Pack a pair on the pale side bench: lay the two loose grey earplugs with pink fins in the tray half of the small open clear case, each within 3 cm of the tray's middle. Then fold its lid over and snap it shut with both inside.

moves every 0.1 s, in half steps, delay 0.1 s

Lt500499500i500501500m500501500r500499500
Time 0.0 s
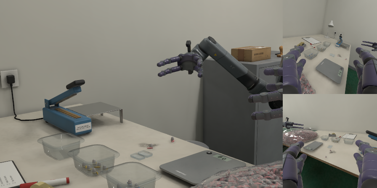C512 R535560644458512410409502542151t522413676i522587676m478587676r478413676e657605688 L573553481414513549546479586151t522588676i522412676m478412676r478588676e693591523

L495502507497502499500t500491500i500509500m500509500r500491500
L488506516496504497500t500488500i500512500m500512500r500488500
L477512529494508497500t500489500i500511500m500511500r500489500
L466518541488510495500t500492500i500511500m500511500r500489500
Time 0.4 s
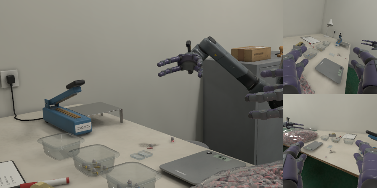C512 R535560644458512410409502542151t522413676i522587676m478587676r478413676e657605688 L571554484415515551548480586136t522577676i522423676m478423676r478577676e693591522

L459524550487512493500t500495500i500511500m500511500r500489500
L456526553486514492500t500495500i500511500m500511500r500489500
L454524557485514492500t500494500i500511500m500511500r500489500
L454524557485514492500t500493500i500511500m500511500r500489500
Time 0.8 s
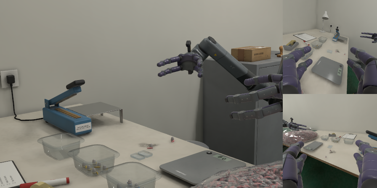C512 R535560644458513410409502542151t522413676i522587676m478587676r478413676e657605688 L561559495422525557556486582115t522570676i522435676m478435676r478565676e692590518

L455526556485514492500t500492500i500512500m500512500r500489500
L455526556485514492500t500492500i500512500m500512500r500488500
L455526556485514492500t500491500i500512500m500512500r500488500
L455526556485514492500t500491500i500512500m500512500r500488500
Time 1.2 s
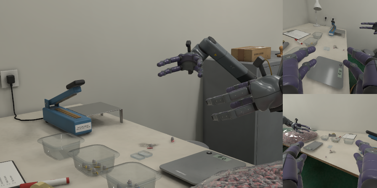C512 R535560644458513410409502542151t522413676i522587676m478587676r478413676e657605688 L551566508430536562564492576091t522560676i522449676m478449676r478551676e688587510

L455526556485514492500t500491500i500505500m500505500r500495500e472476449
L455526556485514492500t500491500i500505500m500505500r500495500
L455526556485514492500t500489500i500503500m500503500r500496500
L454524557485514494500t500499500r500497500
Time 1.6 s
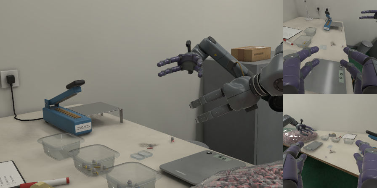C512 R535560644458513410409502542151t522413676i522587676m478587676r478413676e657605688 L540573522442549565573497568069t522546676i522458676m478458676r478542676e679581496

L454524557485512494500t500492498i500515497m500515497r500485497
L456526558485512492500t500495500i500501500m500501500r500499500
L456526558485514492500t500490499i500510498m500510498r500490498
L454526557485514494500t500499501i500494501m500494501r500506501
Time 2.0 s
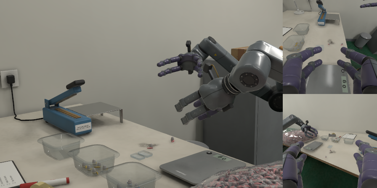C512 R535560644458513410409502542151t522413676i522587676m478587676r478413676e657605688 L532579534450558565579499561055t522540676i522465675m478465675r478534675e669576487

L454526557485514494500e425450454
L455524559485514494500i500493501m500493501r500507501e421442454
L455524556485512494500t500501500
L457524555487512493500
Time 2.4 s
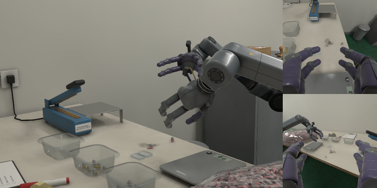C512 R535560644458513410409502542151t522413676i522587676m478587676r478413676e657605688 L522585546461567563586501551059t522539676i522461676m478461676r478539676e652565477

L462520548488512495500e420428475
L471514534492508498500e438432482
L478510526495506498500e456464494
L479510525495506498500e458504511
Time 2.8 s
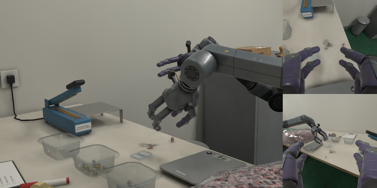C512 R535561644458513410409502542151t522413676i522587676m478587676r478413676e657605688 L515590555469574559590501544060t522540676i522461676m478461676r478539676e635549471

L477512529494506497500e456532524
L472516533491508496500e450556538
L469518540491510496500e445570553
L468520545491510496500e439564560
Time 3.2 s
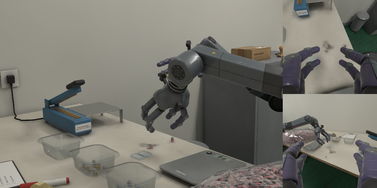C512 R535560644458513410409502542151t522413676i522587676m478587676r478413676e657605688 L510593562475579557592501538060t522540676i522461676m478461676r478539676e624555476

L465522549488510495500e434544559
L468520545488510495500
L477514533492508498500
L485508519495504498500
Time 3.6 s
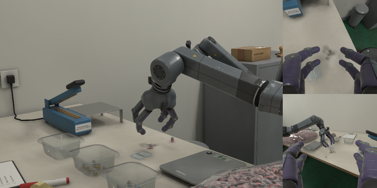C512 R535560644458513410409502542151t522413676i522587676m478587676r478413676e657605688 L503598572484584552595500531060t522540676i522461676m478461676r478539676e610566489

L493504508
L497500504498500501500
hold
hold
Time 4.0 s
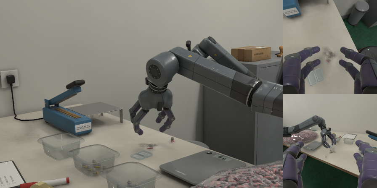C512 R535560644458513410409502542151t522413676i522587676m478587676r478413676e657605688 L501599573484585551596500529060t522540676i522461676m478461676r478539676e606567492

hold
L501504497505500502500t500493500i500506500m500506500r500493500
L501508497511500503500t500488500i500512500m500512500r500488500
L503514496519500506500t500488500i500512500m500512500r500488500
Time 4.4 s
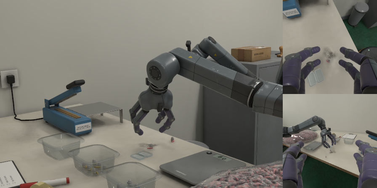C512 R535560644458512410409502542151t522413676i522587676m478587676r478413676e657605688 L502600573484583553596500529054t522536676i522463676m478463676r478536676e607567492

L502516495525500509500t500488500i500512500m500512500r500488500
L502522495530500509500t500495500i500506500m500506500r500495500
L502524495534500509500t500495500i500505500m500505500r500495500
L501524493533500510500t500499500i500501500m500501500r500499500
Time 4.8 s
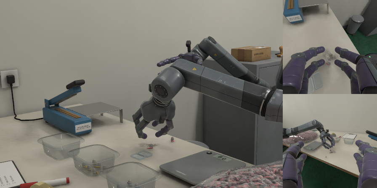C512 R535560644458512410409502542151t522413676i522587676m478587676r478413676e656605688 L502603573479570568596500529029t522523676i522476676m478476676r478524676e615570489

L501522493531500511500t500492498i500511497m500511497r500489497
L502520495525500509500t500498500i500503500m500503500r500497500
L503518496519500506500t500493498i500509497m500509497r500491497
L501514497514500504500t500502501i500497502m500497502r500503502
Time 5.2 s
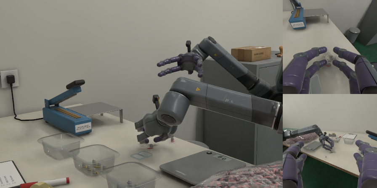C512 R535560644458513410409502542151t522413676i522587676m478587676r478413676e656605688 L502607572475553581596501529017t522519675i522482675m478482675r478518675e623576490

L502514499508500502500i500497501m500497501r500503501
L499510498505500502500t500504501
L500506500
hold
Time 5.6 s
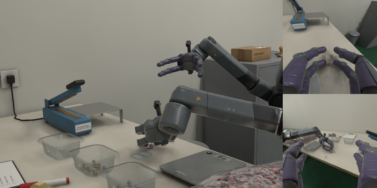C512 R535560644458513410409502542151t522413676i522587676m478587676r478413676e656605688 L502610572474547584596500529021t522520676i522480676m478480676r478520676e625579492

hold
L502502499t500496500i500504500m500504500r500496500
L502504499t500495500
L502504499t500495500i500504500m500504500r500496500
Lt500495500i500505500m500505500r500495500
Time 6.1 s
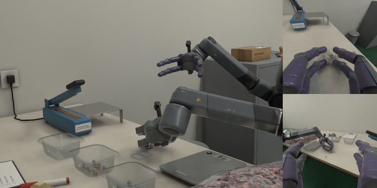C512 R535560644458513410409502542151t522413676i522587676m478587676r478413676e656605688 L502611572474547584596500529015t522517676i522482676m478482676r478518676e625579492

L500500500t500495500
Lt500495500i500505500m500505500r500495500
Lt500495500i500505500m500505500r500495500
Lt500495500i500505500m500501500r500499500
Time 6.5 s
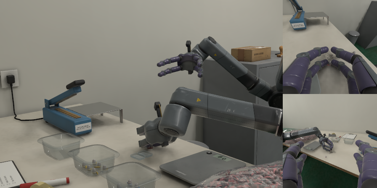C512 R535560644458512410409502542151t522413676i522587676m478587676r478413676e657605688 L502611572474547584596500529004t522511676i522487676m478486676r478514676e625579492

Lt500496500i500505500m500499500r500500499
Li500505500r500500499
Lt500498499i500504498m500507498r500493498
hold
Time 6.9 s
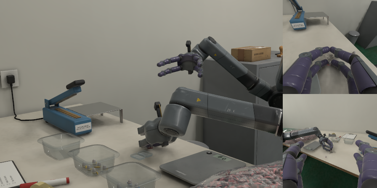C512 R535560644458512410409502542151t522413676i522587676m478587676r478413676e657605688 L502611572474547584596500529000t522507676i522491677m478486676r478514676e625579492

Lt500497498i500504497m500508498r500493498
Li500504498
hold
L500490500499498498500t500497499
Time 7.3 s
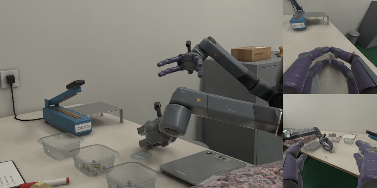C512 R535560644458512410409502542151t522413676i522587676m478587676r478413676e656605688 L502611572474547584596500529000t522507676i522491675m478488676r478512676e625579492

L499474503496496497500
L499460498491494496500
L498456492487492493500
L495464487481488490500
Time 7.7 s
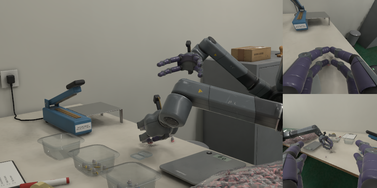C512 R535560644458512410409502542151t522413676i522587676m478587676r478413676e656605688 L502603571472553580594499534000t522507676i522491675m478488676r478512676e624575489

L494478485476486486500
L494486481474484485500t500498499
L494494476474482485500i500503499
L493496474472482486500
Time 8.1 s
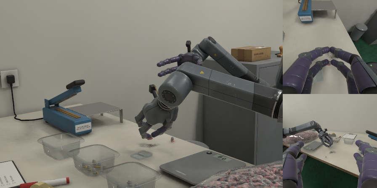C512 R535560644458512410409502542151t522413676i522587676m478587676r478413676e657605688 L500601567470568567590496544000t522507676i522491675m478489676r478512676e621569485

L492496473471482484500
L492498473471482484500
L492500473471482484500
L492500473474482485500
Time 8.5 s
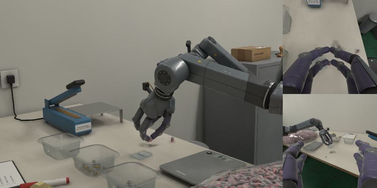C512 R535560644458512410409502542151t522413676i522587676m478587676r478413676e657605688 L499601560472584546582496556000t522507676i522491676m478489676r478512676e616564484

L491498475474484487500
L494500481479488491500
L497500490487492493500
L499500494494496497500
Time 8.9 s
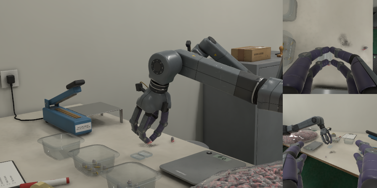C512 R535560644458513410409502542151t522413676i522587676m478587676r478413676e657605688 L497601554476593529576500565000t522507676i522491676m478489676r478512676e609562487

L500500496496498497500
L498498496496498497500
hold
L500500500
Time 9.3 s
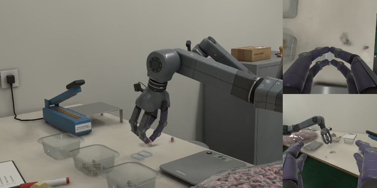C512 R535560644458513410409502542151t522413676i522587676m478587676r478413676e657605688 L497601553477594525574500567000t522507676i522491676m478489676r478512676e607562489

hold
hold
hold
L497506506496500497500
L492510511492500493500
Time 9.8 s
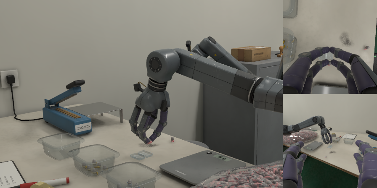C512 R535560644458512410409502542151t522413676i522587676m478587676r478413676e656605688 L497601553478594525574500567000t522507676i522491676m478489676r478512676e607562489

L487518518487500489500
L483522523482500484500
L481526528479500482500
L481524528479500482500
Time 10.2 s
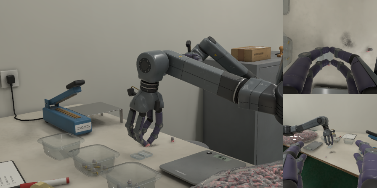C512 R535560644458513410409502542151t522413676i522587676m478587676r478413676e657605688 L494606557487598515574500567000t522507676i522491676m478489676r478512676e598564496

L486520521483500486500
L491516512489500492500
L496516505
L501516502
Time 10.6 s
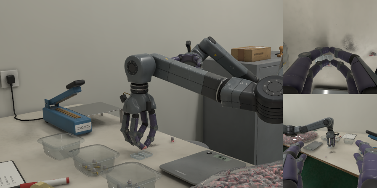C512 R535560644458513410409502542151t522413676i522587676m478587676r478413676e657605688 L492611561497600504574500567000t522507676i522491676m478489676r478512676e588564508

L503512501
L500506500
hold
Lt500498499
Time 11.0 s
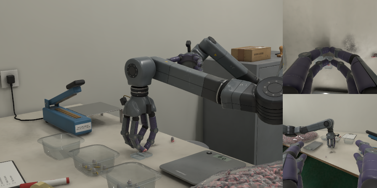C512 R535560644458512410409502542151t522413676i522587676m478587676r478413676e657605688 L492613561496600504574500567000t522507676i522491676m478489676r478512676e589565508

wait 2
Lt500501499i500501499m500503498r500496498
Lt500511500i500490500m500493499r500506499
Lt500520501i500479501m500483500r500516500
Lt500523501i500477501m500480500r500520500
Lt500516500
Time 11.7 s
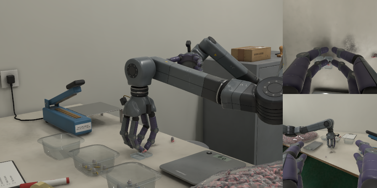C512 R535560644458512410409502542151t522413676i522587676m478587676r478413676e656605688 L492613561496600504574500567015t522517676i522483676m478483675r478517675e589565508

Lm500492500r500508500
Lt500502500i500498500
hold
L500498500
L500496500
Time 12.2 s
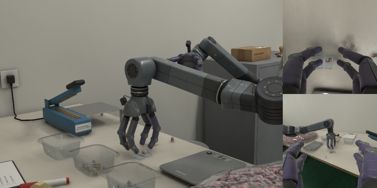C512 R535560644458512410409502542151t522413676i522587676m478587676r478413676e656605688 L492613561496600504574500567047t522533676i522467676m478468676r478532676e589565508

L501488502
L501474502
L505464504501496502500
L516466512504490507500
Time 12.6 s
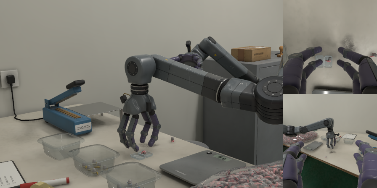C512 R535560644458512410409502542151t522413676i522587676m478587676r478413676e656605688 L492610561496600504574500567046t522533676i522467676m478468676r478532676e588564508

L525476521508484514500
L534486529510480519500
L540490533512476523500e551516456
L544492535513476525500
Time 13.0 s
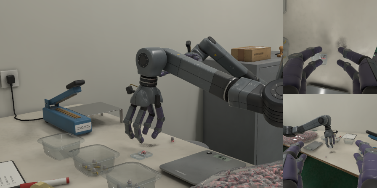C512 R535560644458512410409502542151t522413676i522587676m478587676r478413676e656605688 L498604567483598509564504576046t522533676i522467676m478468676r478532676e597567500

L544492535513476525500
L544494535514476522500
L544494535514476522500
L544494535512476523500
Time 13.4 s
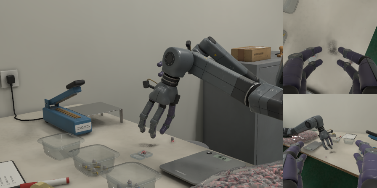C512 R535560644458512410409502542151t522413676i522587676m478587676r478413676e656605688 L505602573465593513550506587046t522533676i522467676m478468676r478532676e606570495

L544494535512476523500
L545494537513476525500
L544496535512478523500
L540496533511480521500
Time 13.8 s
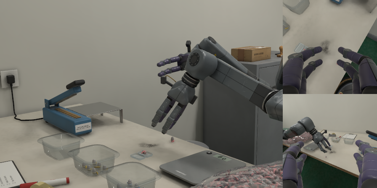C512 R535560644458512410409502542151t522413676i522587676m478587676r478413676e656605689 L515600581447584514531504595046t522533676i522467676m478468676r478532676e616574492

L532496526509484516500
L520498516506488511500
L509500509503494505500
L506502506502498504500
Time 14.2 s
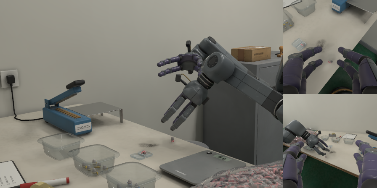C512 R535560644458512410409502542151t522413676i522587676m478587676r478413676e656605688 L521599587435575512519501598046t522533676i522467676m478468676r478532676e622579493

L504500503501498502500
hold
hold
hold
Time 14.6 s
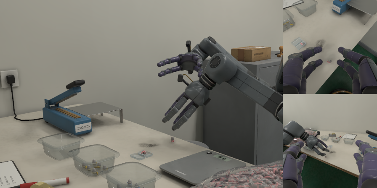C512 R535560644458512410409502542151t522413676i522587676m478587676r478413676e656605688 L522599588434574511517500599046t522533676i522467676m478468676r478532676e623580494

L500506500500500504500t500491500i500509500m500508500r500492500
L500512500501500511500t500497499i500504499m500503499r500497499e517494489
L501520502503500519500t500488497i500517495m500517496r500483496e529494482
L499526503506500524500t500495500i500506500m500504500r500496500e540500485
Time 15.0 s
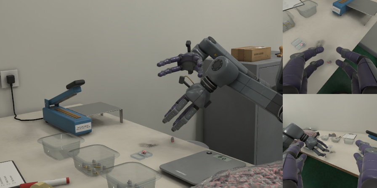C512 R535560644458512410409502542151t522413676i522587676m478587676r478413676e656605688 L522601588430570512517500599036t522528676i522473676m478472675r478528675e624579493

L499534503505500527500t500497501i500503501m500502501r500498501e555516497
L499534503504500528500t500498501i500499502m500500502r500500502e566526508
L502528504503500523500t500493498i500510497m500511497r500489497e561526512
L504522503503500519500t500482493i500526489m500526490r500474490e550522512
